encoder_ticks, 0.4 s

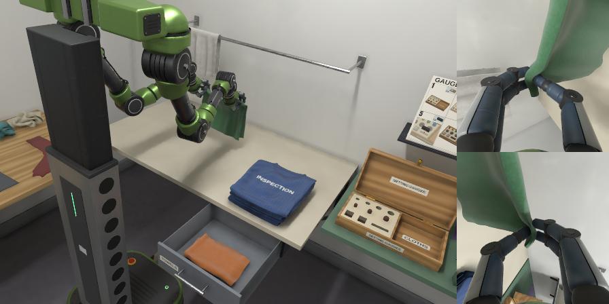R joints -13 25 89 -5 -92 12, 755 -100 1111, 88 1 -47, 47 0 88, 1, tips 0 -11 144, 12 7 146, -12 8 146. L joints -10 24 91 -4 -93 10, 753 134 1111, 88 1 -47, -47 -1 -88, 1, tips 0 8 143, 12 -11 145, -12 -10 145. Torso joints 758. Base. Camera -682 -958 1854, 72 45 -53, 57 -81 8
1898,2332,3061,1996,999,2181,1,0,-11,144,12,7,146,-12,8,146,1934,2318,3081,2003,993,2158,1,0,8,143,12,-11,145,-12,-10,145,758,0,0,2048

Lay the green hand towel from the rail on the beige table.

1899,2325,3049,1999,1012,2183,0,0,1,138,12,-4,141,-12,-4,141,1935,2312,3068,2003,1006,2158,0,0,-4,138,12,0,141,-12,1,141,758,0,0,2048
